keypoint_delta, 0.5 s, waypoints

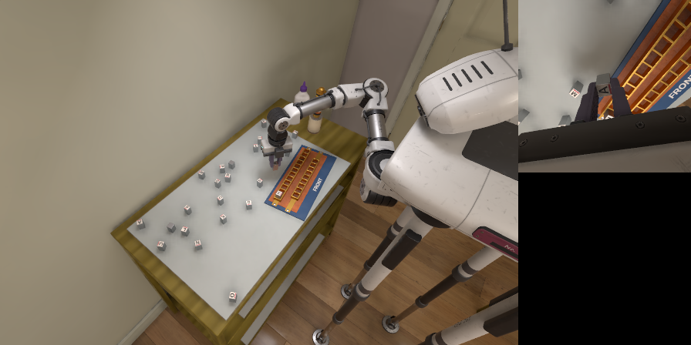R 73 864 784, 0 100 0, 97 0 25, 19. Base. Camera 967, 1 76 65, 100 -1 0

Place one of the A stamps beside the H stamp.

R525511420519499518480500481 B500500500
